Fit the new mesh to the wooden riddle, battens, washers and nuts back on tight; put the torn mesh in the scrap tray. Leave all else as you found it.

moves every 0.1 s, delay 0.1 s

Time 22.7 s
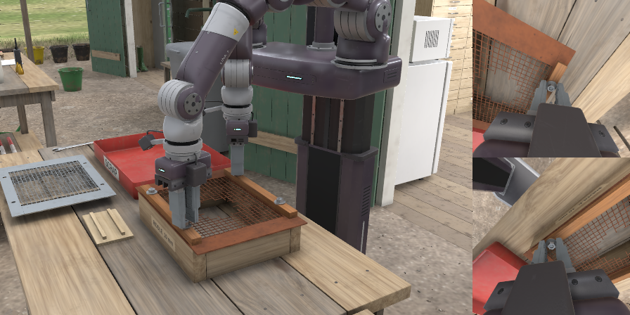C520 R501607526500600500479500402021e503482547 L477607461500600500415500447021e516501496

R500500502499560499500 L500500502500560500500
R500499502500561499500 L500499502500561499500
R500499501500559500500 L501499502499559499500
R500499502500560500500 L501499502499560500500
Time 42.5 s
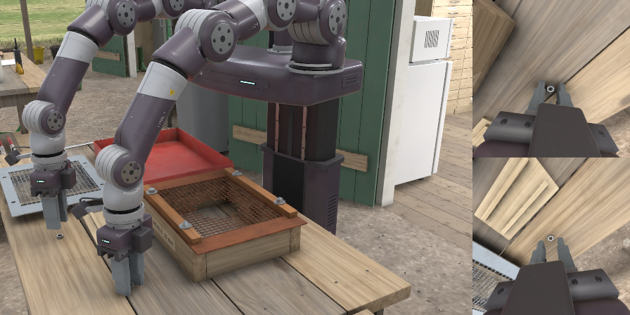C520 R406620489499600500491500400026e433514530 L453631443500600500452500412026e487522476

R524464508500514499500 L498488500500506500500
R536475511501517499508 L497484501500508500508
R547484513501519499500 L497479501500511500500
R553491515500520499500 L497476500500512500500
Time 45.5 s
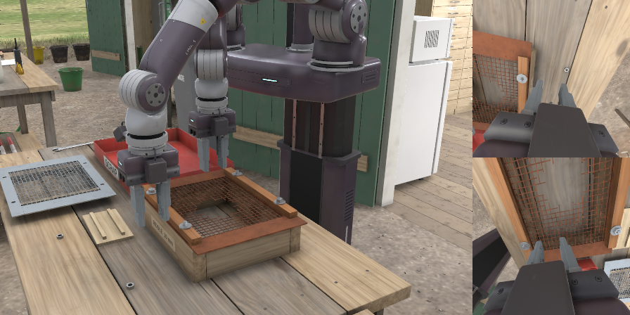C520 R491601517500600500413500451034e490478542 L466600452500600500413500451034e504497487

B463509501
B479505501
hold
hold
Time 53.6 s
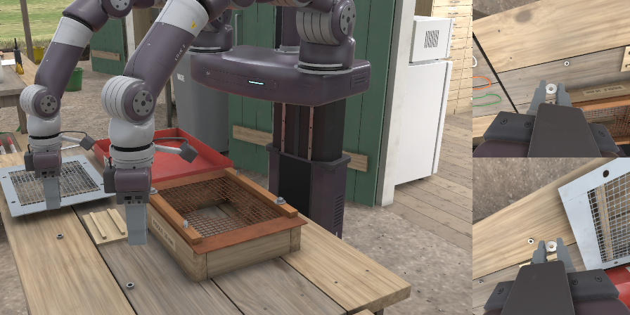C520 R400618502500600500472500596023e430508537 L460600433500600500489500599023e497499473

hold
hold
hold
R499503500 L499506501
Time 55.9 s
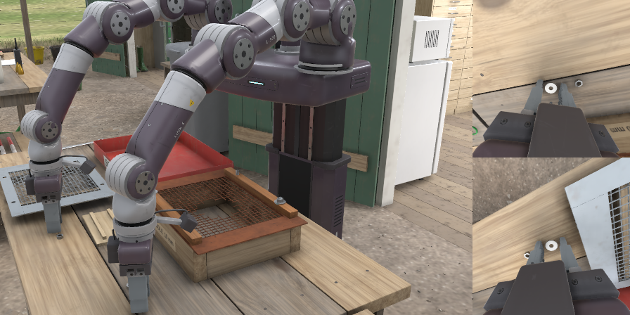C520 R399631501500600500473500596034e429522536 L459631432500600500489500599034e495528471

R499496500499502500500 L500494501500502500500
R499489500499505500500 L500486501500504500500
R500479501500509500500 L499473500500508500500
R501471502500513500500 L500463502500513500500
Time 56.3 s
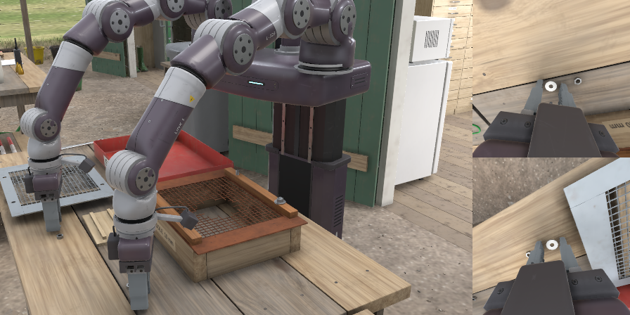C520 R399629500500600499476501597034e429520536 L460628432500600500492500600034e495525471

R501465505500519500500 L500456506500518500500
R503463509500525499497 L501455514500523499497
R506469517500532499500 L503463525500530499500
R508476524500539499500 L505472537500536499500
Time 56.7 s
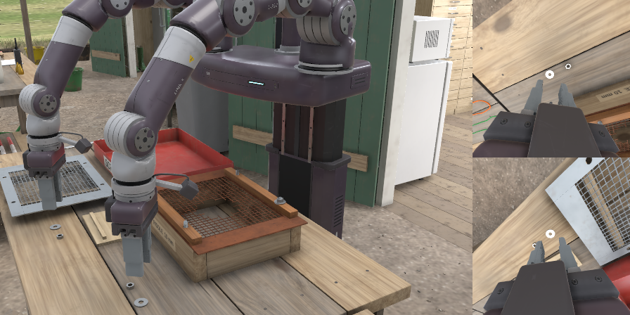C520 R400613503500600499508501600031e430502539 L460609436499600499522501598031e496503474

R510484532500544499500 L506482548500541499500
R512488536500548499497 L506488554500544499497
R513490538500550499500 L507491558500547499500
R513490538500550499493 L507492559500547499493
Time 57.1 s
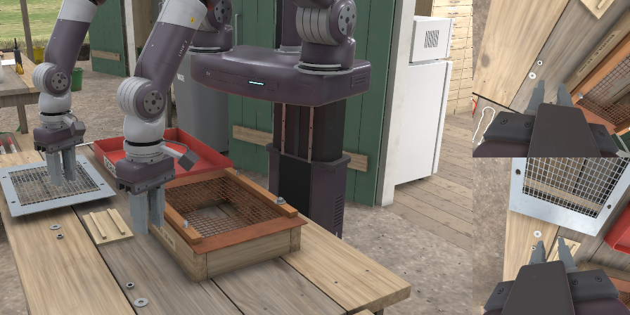C520 R404607514500600499560501580028e431492543 L462603452499600499567501574028e495491482

R513490538500550499500 L507492559500547499500
R513491538500550499500 L507492558501547499500
R513491537501550499500 L507493558501547499500
R512491536501548499500 L506494556500545499500
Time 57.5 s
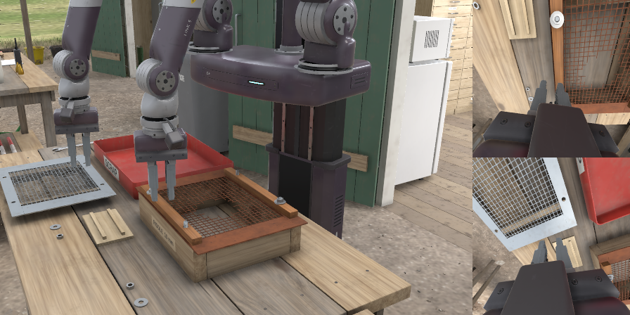C520 R410603529500600499598501520021e432483551 L466599476500600499599501516021e495481495

R510492531500541499500 L505497549500539500500
R508494525500534499500 L504500540501532500500
R504496517501523500500 L502502527501522499500
R502498509501512500500 L501504515501513499500
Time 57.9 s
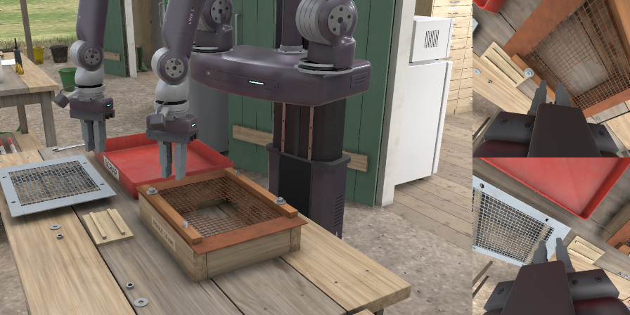C520 R414599543500600499591500459021e433476558 L468597496499600499592500460021e494476507

R500500503500505499500 L499503506
hold
R498501500500500500500
hold
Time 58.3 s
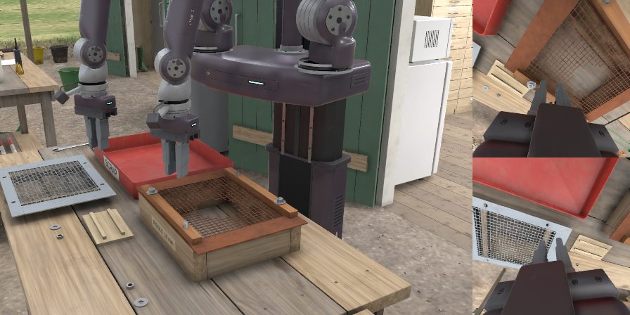C520 R415598545500600499586500449021e433475559 L469598500500600500586500450021e493476509

hold
hold
hold
L497501499
R497501499 L496501499
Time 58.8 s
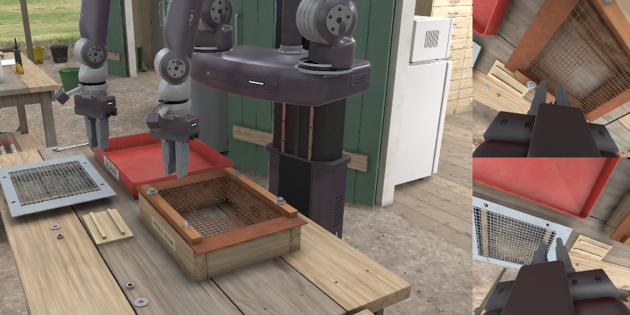C520 R415598545500600499586500449021e433475559 L469598500500600500586500450021e493476509

L497501499
hold
hold
hold
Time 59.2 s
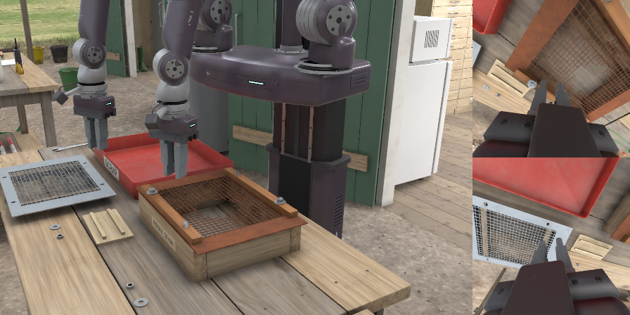C520 R415598545500600499586500449021e433475559 L468598500500600500586500450021e493477509

B499501507
B496502519
B493503535
B491504549
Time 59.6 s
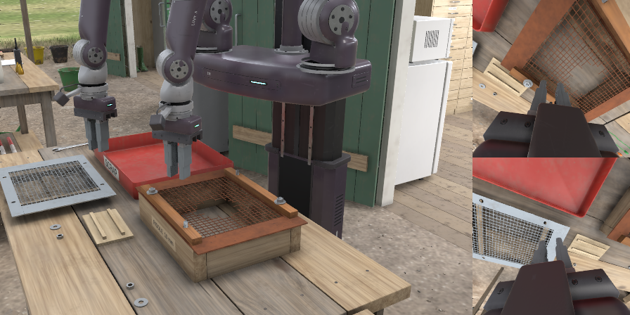C520 R417599540500600499589500453021e435475555 L473599498500600500589500454021e498477508

L500500500 B489505560
B487506568
B486506573
B486506574
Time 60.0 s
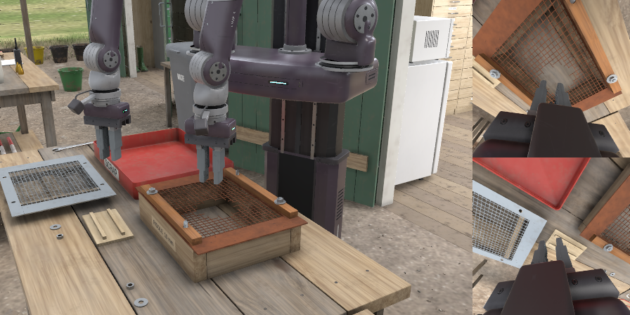C520 R429599524500600499595500469021e442475544 L491599492500600500595500470021e511477506

B486506572
B486506569
B488505559
B490504549
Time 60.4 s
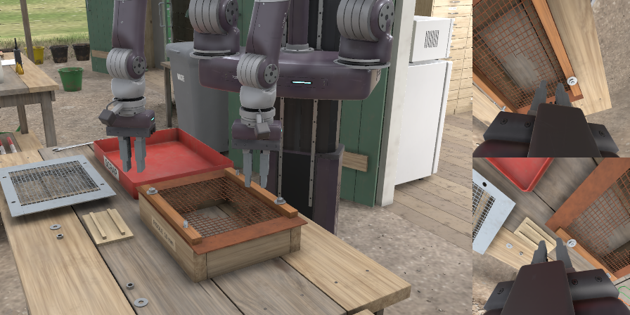C520 R446599507500600500599500489021e456475530 L514599488500600500599500490021e531477507

B493503535
B496502520
hold
hold
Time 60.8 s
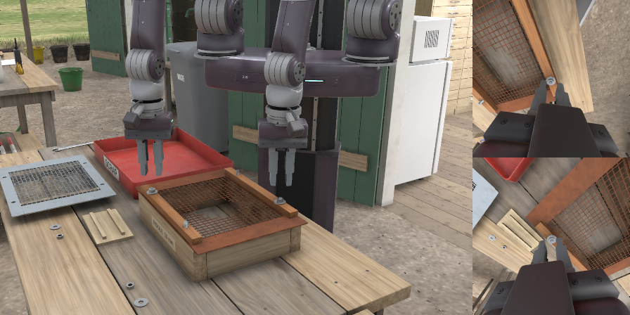C520 R455599502500600499600500498021e464475524 L524599489500600500600500499021e541476509

hold
hold
hold
R500502501 L500504501
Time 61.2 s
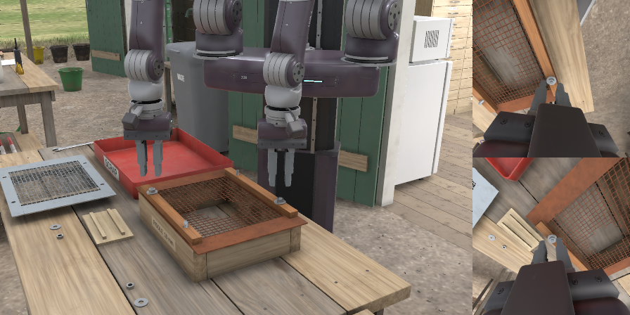C520 R455599502500600499600500498021e464475524 L523599489500600500600500499021e541476509

R500507499 L500509500
R499513497500499500500 L500514499
R500516497 L500517499
R500516498500499500500 L500516500
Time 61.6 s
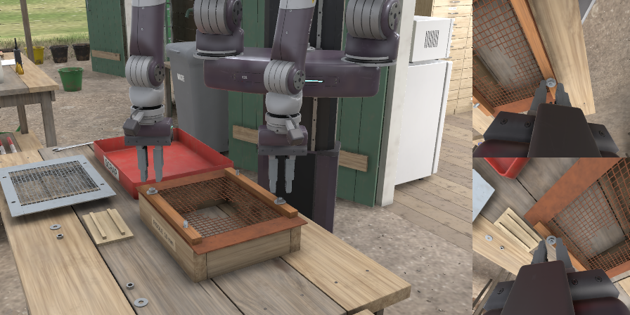C520 R455602501500600500600500498021e464478522 L524603488500600500600500498021e540479508

R500515500 L500511500
R499510501 L500506501
R500505502 L499503501
L499501501
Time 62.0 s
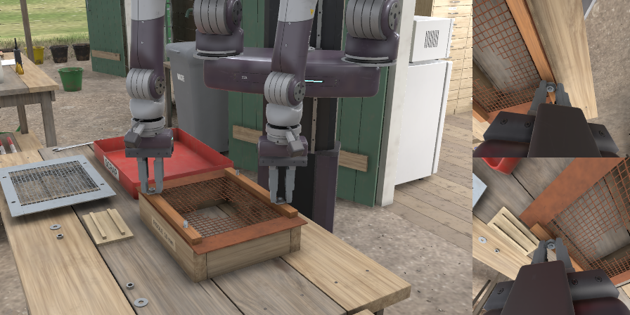C520 R455608500500600500600500499021e463483520 L524608488500600500600500499021e539484506

hold
R499500501500500500479 L500500501500499500479
hold
L499499502
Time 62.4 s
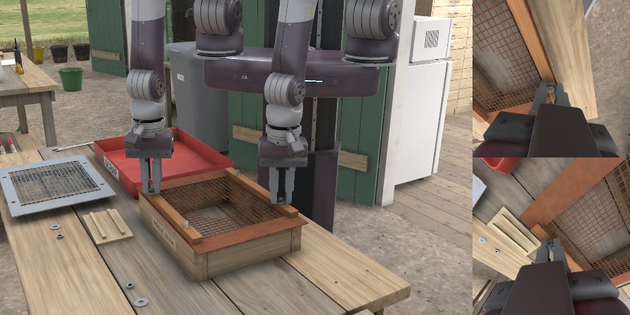C520 R455608500500600500600500499012e463483519 L524608488500600500600500499012e539484505

hold
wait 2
R499500501500476500500 L499499502500477500500
R499499501500452500500 L499499502500455500500
R499499501500440501500 L500499502500444500500
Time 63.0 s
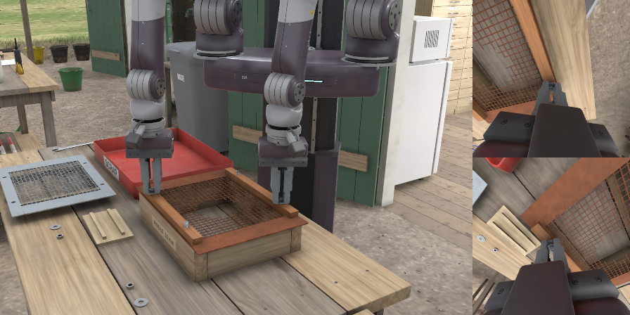C520 R455608500500600500599500511012e463483519 L524608488500600500599500510012e539484505

R499499502500440501500 L500499502500443501500
R500499502500440501500 L500499502501442501500
R500499502500441500500 L500499502501444500500
R500499502500440500500 L500499502501444500500
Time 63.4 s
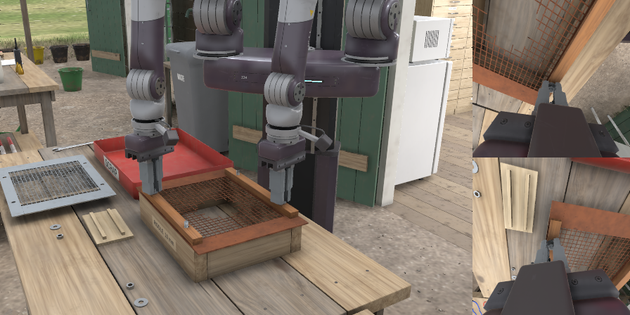C520 R455608500499600500547501588012e463483519 L524608488499600500552500586012e539484506

R500499502500440501500 L500499502500444500500
R500499502500440501500 L500499503500443500500
R500499502501441501500 L500499503501443501500
R500499502501441501500 L500499503501444501500
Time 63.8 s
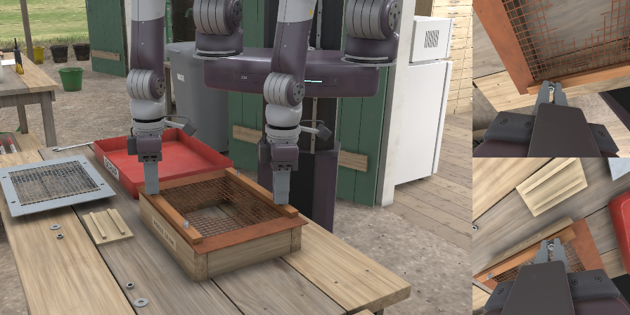C520 R455608500500600499473501596012e463483520 L524608487500600499483501599012e539484506

R500499502501440500500 L500499502501444500500
R500499503500440500500 L500499503501444500500
R500499503500440501500 L500499503501443500500
R499499503500440501500 L500499503501443501500
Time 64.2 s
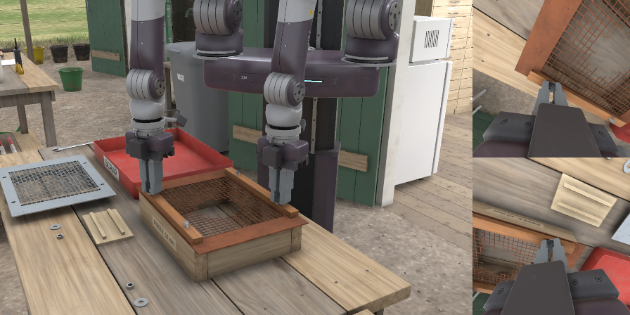C520 R455608500500600499409500542012e463483519 L524608487500600500417500555012e539484506

R499499503501440501500 L500499503500443501500
R499499503501441501500 L499499503500444500500
R499499503501441501500 L499499503501445500500
R499499502500440501500 L499499503501444501500
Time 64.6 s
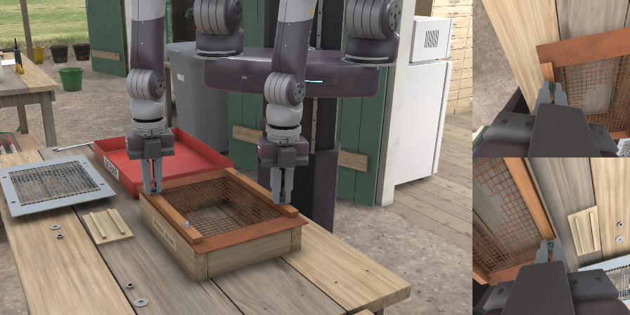C520 R455608500500600500409500458012e463483519 L524608487500600499403500476012e538484506

R499499502500440501500 L499499502501443501500
R499499502500440501500 L499499502500443501500
R499499502500440501500 L499499502500443501500
R498499502500440501500 L499499502500443501500
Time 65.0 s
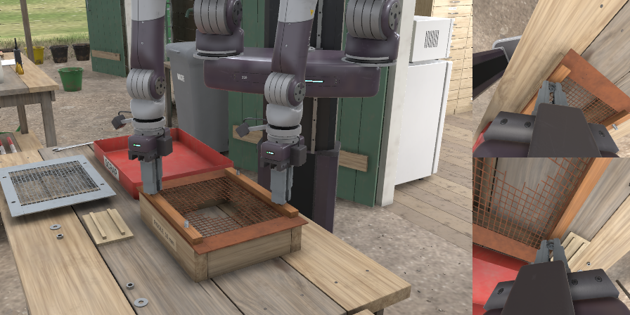C520 R455608500500600500473500404012e463483519 L524608488500600500451500413012e539484505

R498499502500441501500 L499499502500444501500
R498499501500440501500 L499499502501443500500
R498499501500444501500 L499499502501448500500
R498499501500464501500 L499499501500466500500
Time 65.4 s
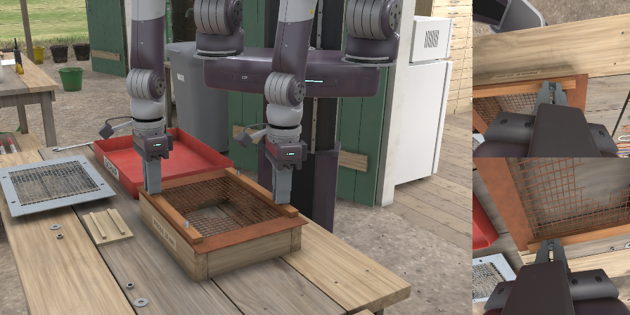C520 R455608500500600500564500423012e463483519 L524608488500600500539500408012e538484505

R499499501500485501500
hold
hold
hold
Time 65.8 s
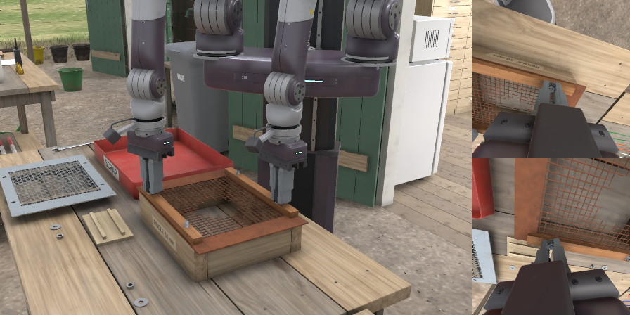C520 R455608500500600500579500439012e463483519 L524608488500600500557500418012e538484505

hold
R499499502 L499499502
R499498503 L499498503
hold
hold
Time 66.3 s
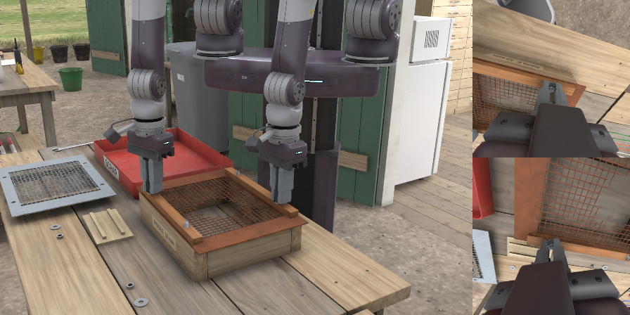C520 R455608500500600500579500439012e463483519 L524608488500600500557500418012e538484506

R499498503500500500510 L499498503500500500510
R499498502500500500509 L500498503500500500509
L500498502
hold
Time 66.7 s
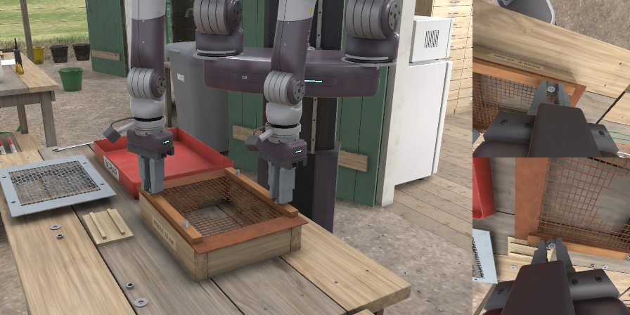C520 R455607501499600500579500439021e463482520 L524607488500600500557500418021e538483506

R500500501500507499500 L499500500500507500500
R499499501499529499500 L499499501500528500500
R499499502499550499500 L499498502499549500500
R499499502500559499500 L499498502499559500500
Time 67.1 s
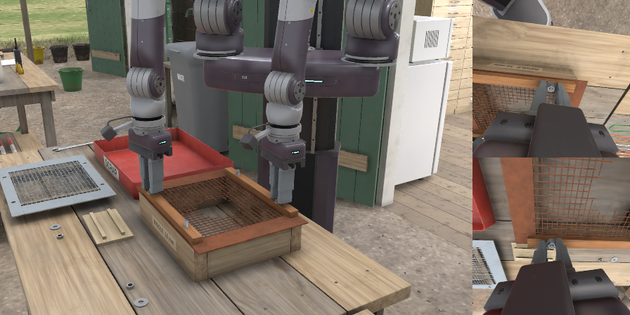C520 R455607500500600499560500420021e463482520 L524607488500600500534500406021e539483506

R500499501500560499500 L500499501499561499500
R500500501500560500500 L500500501500560499500
R499500501500561500500 L499500501500560499500
R499500502500560499500 L499500501499559500500
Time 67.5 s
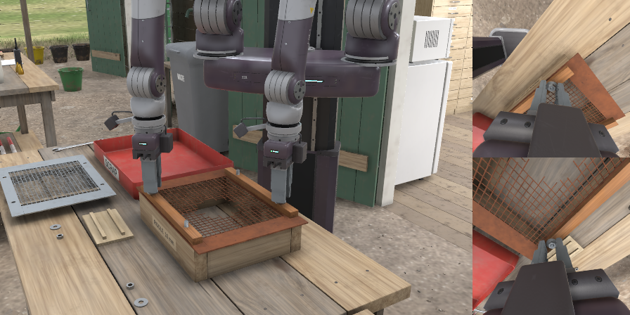C520 R455607501500600500477500403021e463482520 L524607488500600500449500414021e539483506

R499499502499560499500 L499499502499560500500
R500499502499560499500 L500499502499561499500
R500500501500559499500 L500499501500560499500
R499500501500560499500 L499500501500560499500
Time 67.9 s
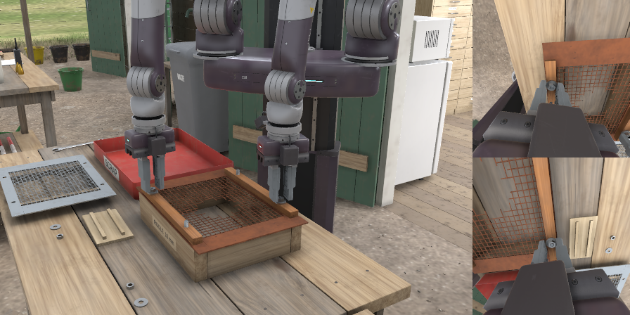C520 R455607501500600500407500464021e463482520 L524607488500600500400500494021e539483506

R499500501500561499500 L499500501499561499500
R499500501500560499500 L499499502499560499500
R499500502500560499500 L499499502499560499500
R500499502499560500500 L499499501500559500500
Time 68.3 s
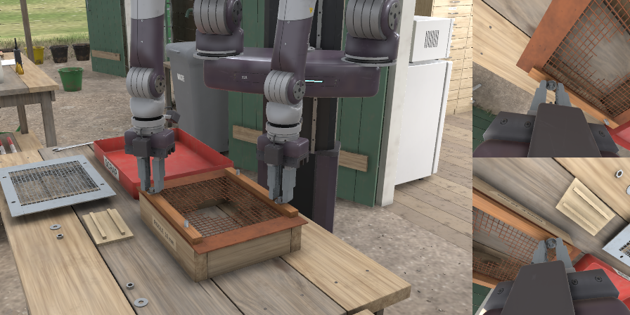C520 R455607501500600500413500549021e463482519 L524607488500600500432500573021e538483506

R500499501499560500500 L500500501500560500500
R500500500499560499500 L500500501499560499500
R499500501499560499500 L500499501499560499500
R499500502500560499500 L499499501499560499500
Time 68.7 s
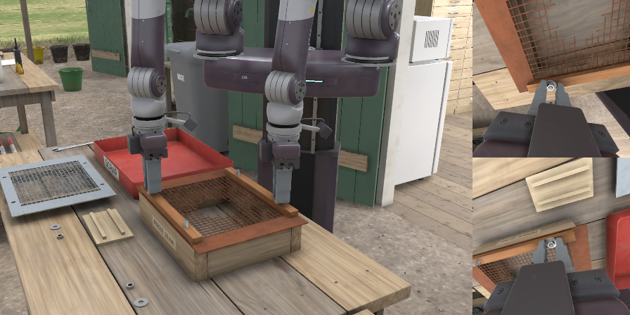C520 R455607500500600500482500598021e463482519 L524607488500600500512500599021e538483506

R499499502500560499500 L499499502499560499500
R499500501499560499500 L499500502499560500500
R499500501499560499500e502503502 L500500501500560500500e501502496
R500500502500560499500 L500500501500560499500
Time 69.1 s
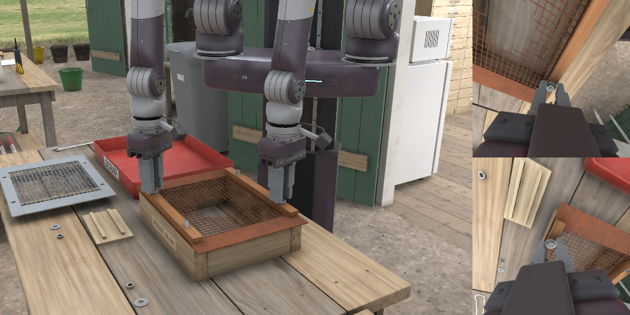C520 R455607501500600500555500584021e463482519 L524607488499600500577501564021e538483506

R500499501500552500479 L499499502499553499479
R500499502500531500500 L499499502499531500500
R499500502
L500500501500501500500
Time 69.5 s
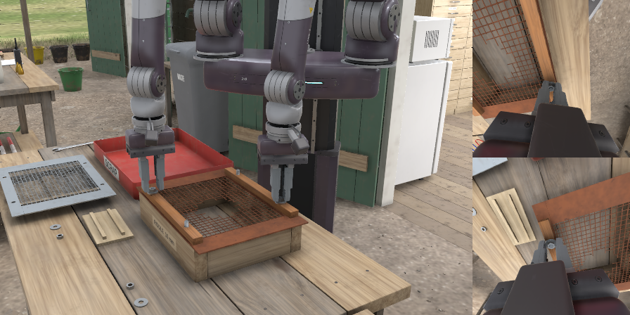C520 R455607501500600500593500538021e463482520 L524607488500600500600500509012e538483505

hold
hold
hold
hold
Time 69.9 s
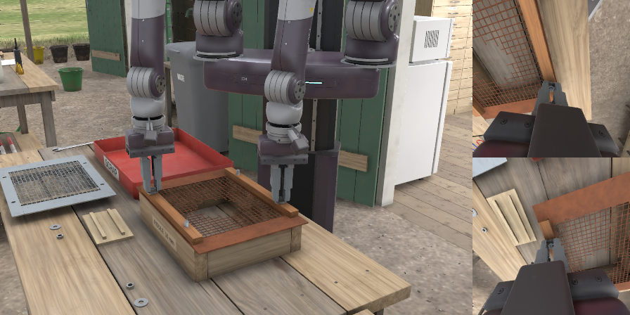C520 R455607501500600500592500538012e463482520 L524607488500600500600500508012e538483505

R500500501500493500500 L500500501500493500500
R500500501500471500500 L500500501500471500500
R500500501500451500500 L500500501500451500500
R500500501500442500500 L500500501500441500500
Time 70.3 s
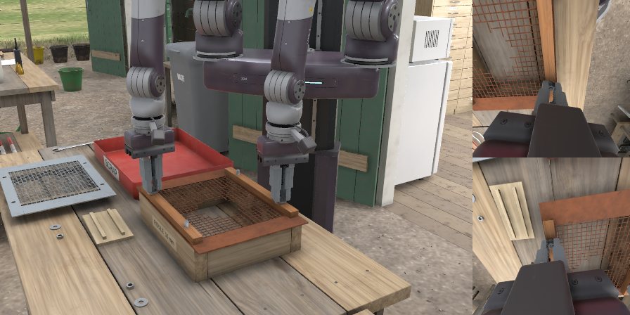C520 R455607500500600500572500569012e463482520 L524607488500600500590500545012e538483505

R500500502500440501500 L500499502501440501500
R501500502500440501500 L500499502501440501500
R501500502500440501500 L501499502501440500500
R501500502501440500500 L500500502501440500500
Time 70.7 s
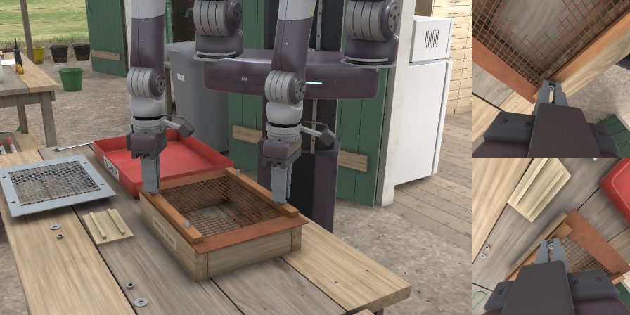C520 R455607500499600499504501600012e463482520 L524607488499600500534500594012e539483505

R501500503501439500500 L500499502501439500500
R500500503501439500500 L500499502501439500500
R500500503501440501500 L500499503501440500500
R500500503501440501500 L500499503501440500500
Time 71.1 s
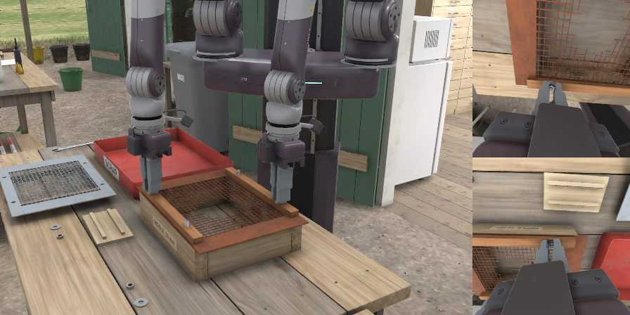C520 R455607500500600499426501567012e463482520 L524607488500600500450500586012e538483505

R500500504501440501500 L500499503501440500500
R500500504501440500500 L500499503501440501500
R499500504501440501500 L500499503501440501500
R499500503501440501500 L500499503501439500500
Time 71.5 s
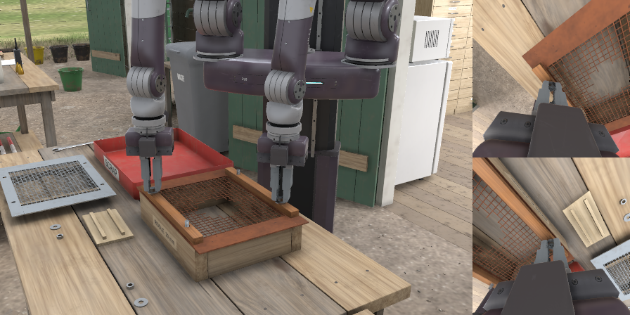C520 R456607500500600499403500476012e463482520 L524607488499600500400499506012e538482505

R498500503500440501500 L499499503501440500500
R498500503500440501500 L499499503500440500500
R498500503500440501500 L499499502500439500500
R498500502500439501500 L499499502500439501500
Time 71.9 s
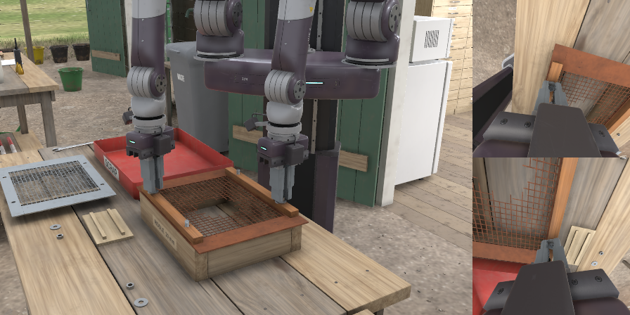C520 R456607500500600499447500415012e463482520 L524607488500600500424500435012e538482505

R498500502500440501500 L499499502500440501500
R497500502500441501500 L498499502500441501500
R497500501500440501500 L498499501501440501500
R497500501500440502500 L498499501501440501500
